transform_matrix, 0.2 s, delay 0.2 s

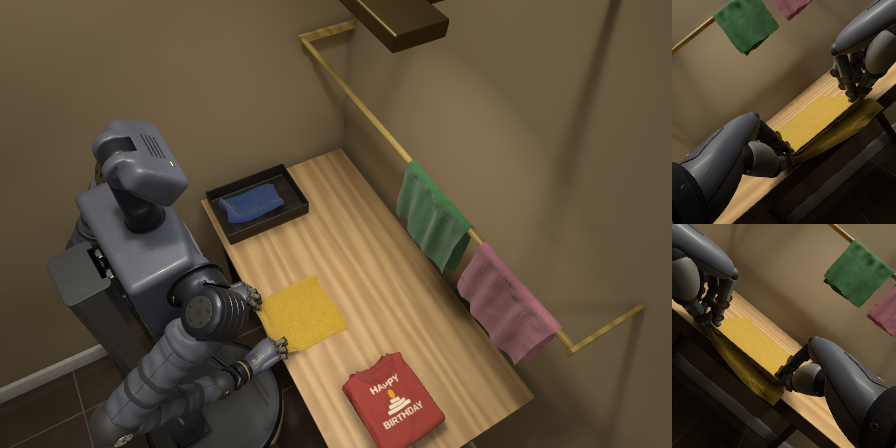R 221 -168 830, 56 6 -83, 82 9 56, 0, tips 9 48 124, 20 51 126, 4 63 125, -13 49 121, -27 52 109. L 243 -17 830, 52 -21 -83, -76 31 -56, 0, tips 15 -38 126, 22 -51 126, 4 -50 126, -13 -47 121, -28 -49 109. Base. Camera -33 -696 2248, 38 45 -81, 80 -60 4
right matrix: -0.109 0.821 0.560 0.221 0.994 0.090 0.061 -0.168 0.000 0.564 -0.826 0.830; gripper: 0.000; thumb: 0.009 0.048 0.124; index: 0.020 0.051 0.126; middle: 0.004 0.063 0.125; ring: -0.013 0.049 0.121; little: -0.027 0.052 0.109
left matrix: -0.379 -0.764 0.522 0.243 -0.925 0.313 -0.213 -0.017 -0.001 -0.564 -0.826 0.830; gripper: 0.000; thumb: 0.015 -0.038 0.126; index: 0.022 -0.051 0.126; middle: 0.004 -0.050 0.126; ring: -0.013 -0.047 0.121; little: -0.028 -0.049 0.109
base: 0.000 0.000 0.000

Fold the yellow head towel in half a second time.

right matrix: -0.102 0.798 0.594 0.218 0.995 0.084 0.058 -0.168 -0.004 0.597 -0.802 0.822; thumb: 0.016 0.064 0.118; index: 0.019 0.038 0.121; middle: 0.005 0.060 0.124
left matrix: -0.372 -0.745 0.554 0.241 -0.928 0.297 -0.224 -0.015 0.002 -0.598 -0.802 0.823; thumb: 0.017 -0.061 0.117; index: 0.020 -0.039 0.121; middle: 0.004 -0.043 0.123
